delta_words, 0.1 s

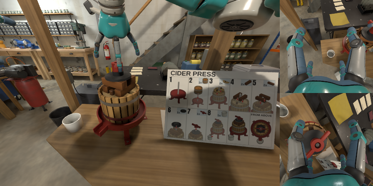R -80 45 363, -11 85 52, 97 -1 22, 126, tips 0 -72 123, 73 0 123, 0 73 123, -73 0 123. L -370 2 260, 17 60 78, 79 -56 26, 126, tips 0 72 123, 71 0 123, 0 -71 123, -69 0 124. Base. Head -17 30. Camera 1098, 0 50 87, 100 0 0

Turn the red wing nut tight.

R left 8 near 2 cw 1 tipleft 1t500500499i500500500m500500500r497500499 L left 2 tipaway 0t500501500i502500500m500498500r496500499 B500500500 E500500
